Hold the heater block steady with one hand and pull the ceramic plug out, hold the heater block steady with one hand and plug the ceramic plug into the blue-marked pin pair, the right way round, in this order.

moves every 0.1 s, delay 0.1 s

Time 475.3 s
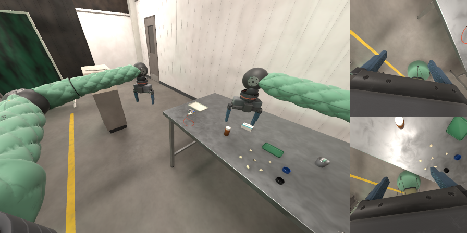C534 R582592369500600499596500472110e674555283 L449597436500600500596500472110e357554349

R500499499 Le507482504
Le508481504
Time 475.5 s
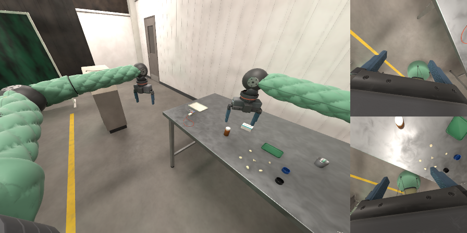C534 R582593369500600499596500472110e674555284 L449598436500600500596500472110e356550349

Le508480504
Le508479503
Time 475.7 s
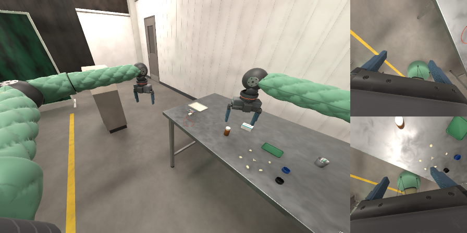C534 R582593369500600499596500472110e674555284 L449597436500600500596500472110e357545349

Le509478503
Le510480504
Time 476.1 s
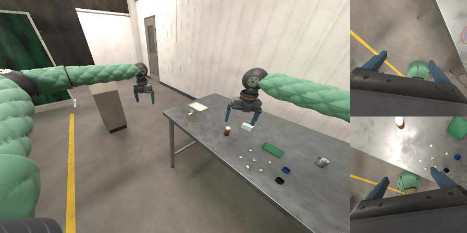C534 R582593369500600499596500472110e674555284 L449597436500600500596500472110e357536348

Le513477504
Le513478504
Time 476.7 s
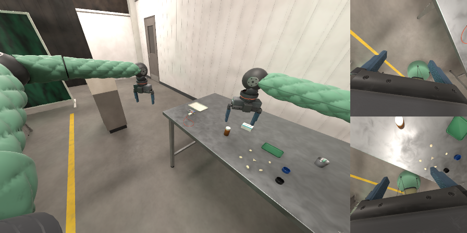C534 R582593369500600499596500472110e674555284 L449597436500600500596500472110e360523346

hold
hold
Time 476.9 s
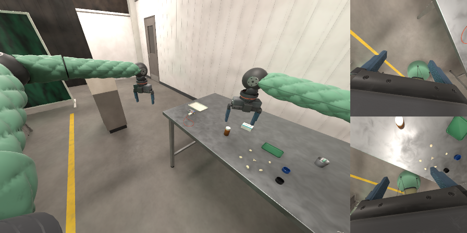C534 R582592369500600499596500472110e674555284 L449597436500600500596500472110e360523346

R497499503502501500460 L506498501500498500460
R492500510503502499460 L512498505499496500460
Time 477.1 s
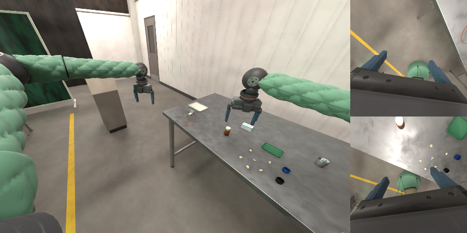C534 R582593369500600500596500472110e674555284 L449597436500600500596500473110e360523346

R484501522505503498460 L522499511499493501460
R477503532507505498460 L530500517498490501460e540494527
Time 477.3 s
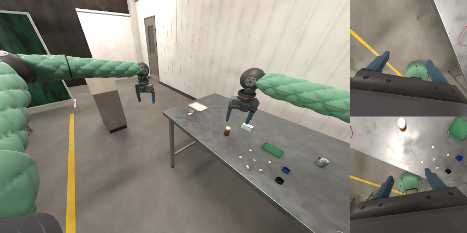C534 R580593372501600502596499471072e673555286 L452597438500600499597500476087e362523348

R472504540509506498461 L538501521497488501475e549494531
R469504544510506497500 L541501524497487500500e553498532
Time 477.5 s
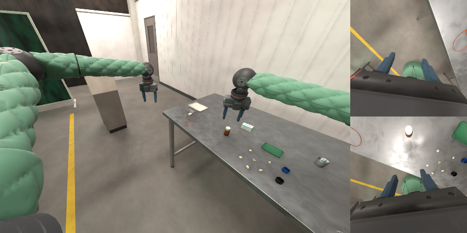C534 R575594380503600507594500467049e669555292 L459598442499600497599500484062e369522352

R467504545510506496500 L544501524498487500500
R467504544510506496500 L543502523498488500500
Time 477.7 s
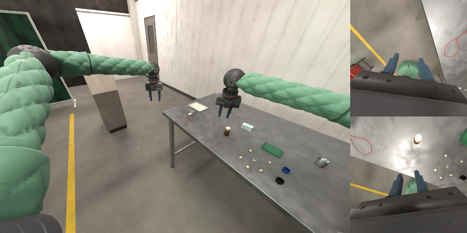C534 R568595389506599514593500463031e663554299 L467599447500600494600500493051e379520357

R467505545510506496500 L544502523498488500500
R468506545510506496500e459501537 L542503523498488500500e559510527
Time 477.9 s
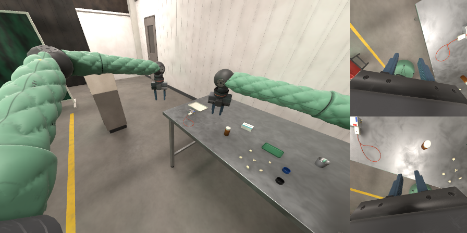C534 R561596399510598520591499459031e656554307 L476599452500600492600500502051e388521362

R470507544509506496500e459501535 L542504523498488500500e560513525
R471507544509505496500e457503533 L543505523498488499500e560517523
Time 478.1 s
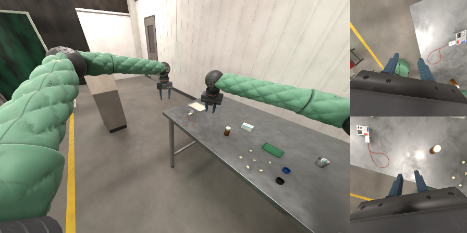C534 R555598408513596525589499455031e648554314 L485601457501600490599500511051e398522367

R471509545509505496500e455506532 L543507522498488499500e562521522
R472510544509505496500e456507529 L540508522498488499500
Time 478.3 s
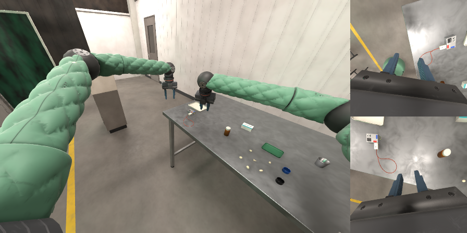C534 R548600418517594530587499451031e640553320 L494602462502599489598500520051e409524371

R474511542509506496500e454509528 L539510521498488500500
R475513542509506495500e451508527 L540512520498488499500
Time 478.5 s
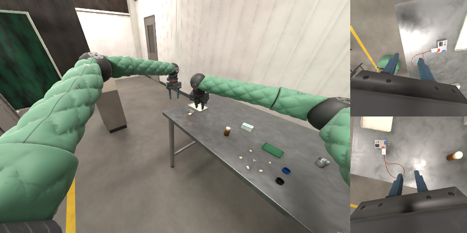C534 R543604427521592534585500448031e631555326 L502605467504599487596500528051e419527373

R477517542509506494500e450512525 L540516519498487499500
R479517542510506494500e448512524 L538517518498487499500
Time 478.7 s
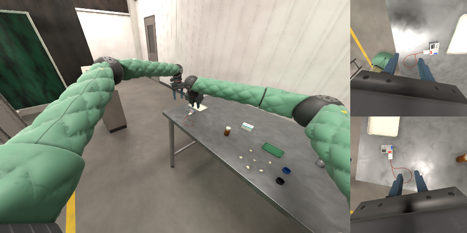C534 R539605434525590537584500445031e622555331 L508606470505599486594500534051e430530376

R482521541510506494500e448515522 L536520516499486499500
R485525539510506494500e449520520 L534525514498486498500
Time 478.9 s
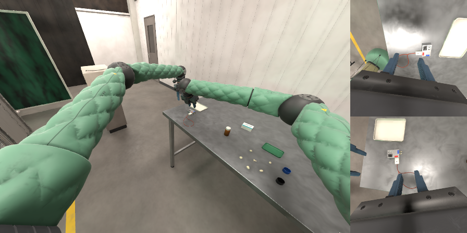C534 R533609445532585542580500441031e613555335 L518610475508598484589500545051e441535378

R490527536510507493500 L530526512498485498500
R495533532510507493500 L526534506498485499500
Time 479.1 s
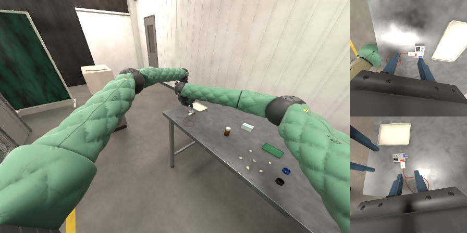C534 R530616453538580546578500437031e604558339 L525617479511598483584500554051e451542378

R501529525508506493500e461523509 L517530503499487499500
R504526517507505494500e467519507 L511527499499489498500
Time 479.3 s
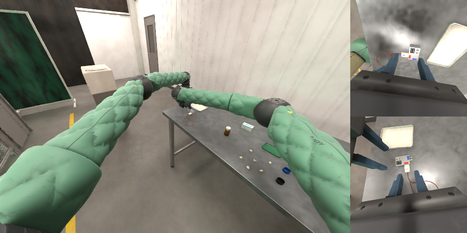C534 R530621458542577548575500434031e595562341 L529622480513598482579501561051e460549378

R505519510505504496500e477518503 L504519497499492499500
R504511505503502498500 L503510495500495499500
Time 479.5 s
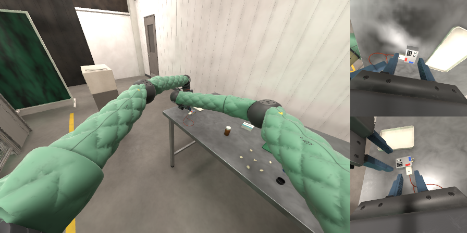C534 R530628463549572550572500430031e590565342 L532629481516597482573500568051e463555378

R504507501502501499500 L501507494
R503502500 L499502496
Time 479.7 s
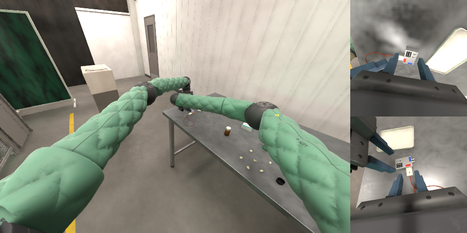C534 R531631464550570550571500430031e588566343 L533632481517597482571500570051e464556378

R501500499
hold
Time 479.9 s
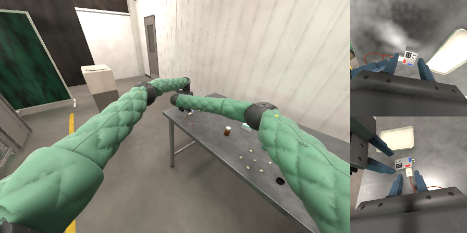C534 R532631464550570551571500429031e588567343 L533632481517597483571500570051e463557378

L499498495
hold
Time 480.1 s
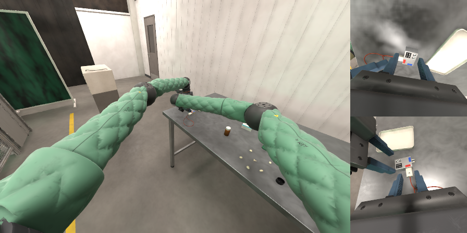C534 R531631464550570551571500429031e588567343 L533632481517597483571500570051e464557378

hold
hold
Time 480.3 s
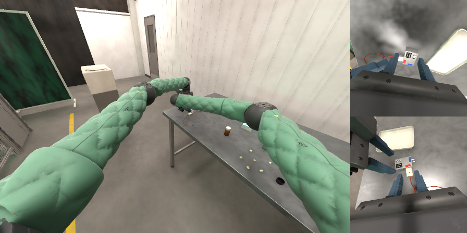C534 R531631464550570551571500429031e588567343 L533632481517597483571500570051e463557378

hold
R502498498
R502497497
hold
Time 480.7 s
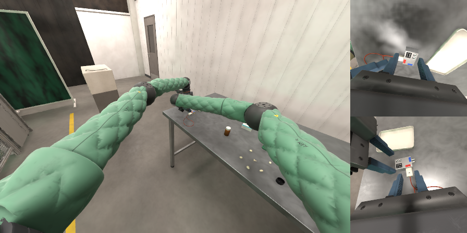C534 R531631464550570551571500429031e588567343 L533632481517597483571500570051e463557378

hold
hold
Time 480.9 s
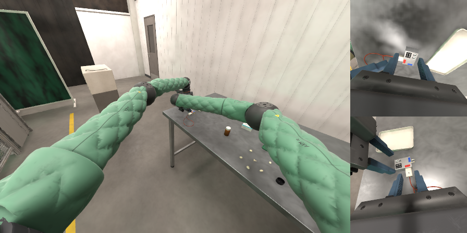C534 R532631464550570551571500429031e588567343 L533632481517597483571500570051e463557378

R502503501500501499500 L500503498501500502500
R505508504 L501508499502500503500
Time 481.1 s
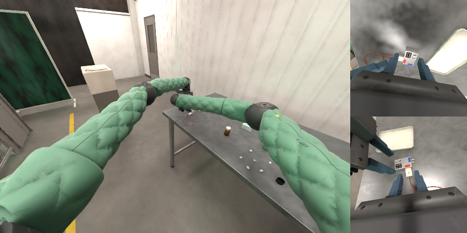C534 R532631464550570551571500429031e588567343 L533632481517597483571500570051e463557378

R507514506 L503514498503500503500
R508515507501501500500 L501515498503500503500
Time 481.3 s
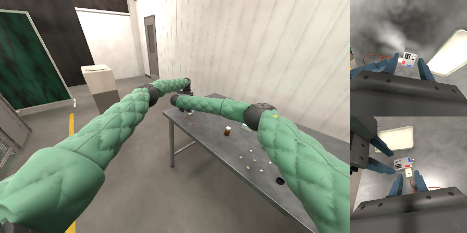C534 R532633465551569550570500429031e587568343 L533634482515597484571501570051e467559378

R506515505 L501516495502501502500
R505514504 L500513493
